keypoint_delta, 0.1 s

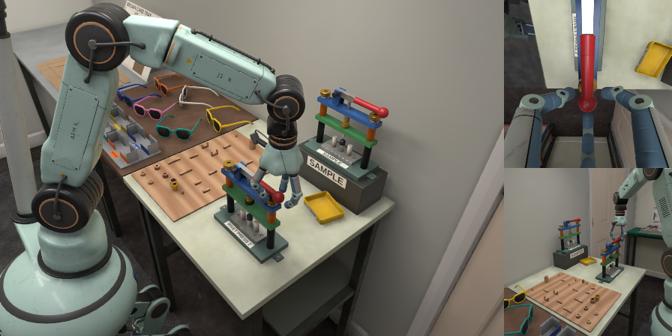R 63 608 675, -1 100 0, 99 1 17, 45, tips 0 -31 147, 26 15 147, -26 15 147. Base. Camera 813, 0 61 79, 100 0 0

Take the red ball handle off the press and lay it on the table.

R500500500507500501492500499t500505500i495497500m505497500 B500500500
